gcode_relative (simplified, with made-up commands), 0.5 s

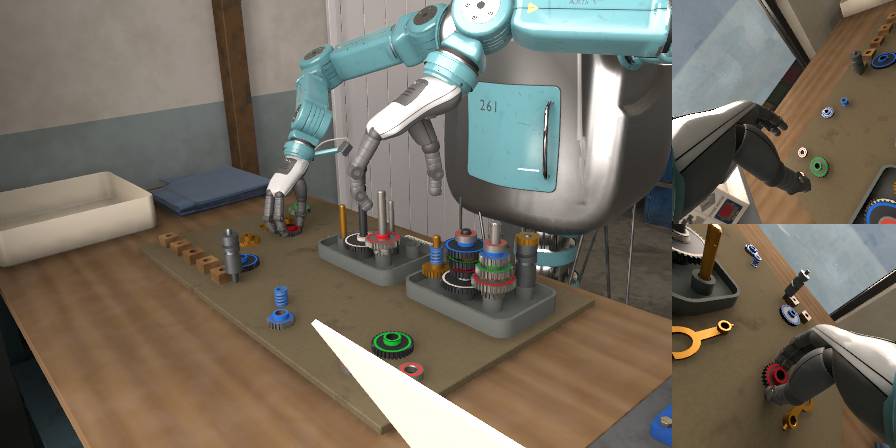R 456 -286 827, 0 0 -100, 98 21 0, 36, tips 15 18 125, 24 69 125, 7 69 126. L 567 150 1013, -1 0 -100, -94 34 1, 79, tips 15 0 124, 24 -94 125, 6 -94 125. Base. Camera 1048 652 1227, -57 -75 -34, -78 62 -6

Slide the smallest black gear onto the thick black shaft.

T1 G91 G1 X0.0 Y0.1 Z2.6 A0.0 B0.0 C0.0 S18.9
T1 M100 (thumb) 0.9 13.3 -3.1
T1 M100 (index) -1.0 -5.8 -0.9
T1 M100 (middle) 0.1 -3.6 -1.8
